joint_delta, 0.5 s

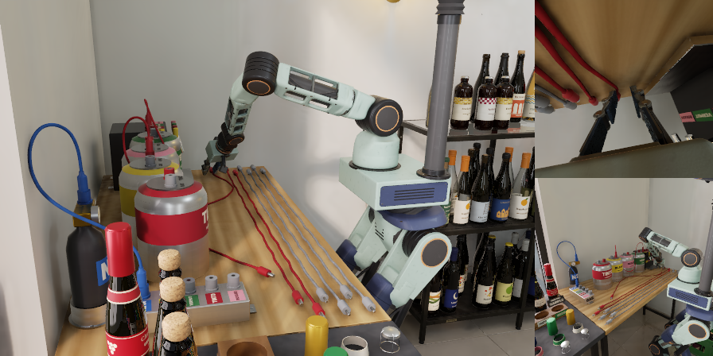R joints -3 67 -54 107 -27 -11 -89, 453 -495 28, 18 -74 -64, 97 24 0, 30. Torso joints 325. Base. Camera 671 1325 551, -22 -93 -29, -97 23 0

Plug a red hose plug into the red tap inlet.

R498478498506490511496500 B500500500
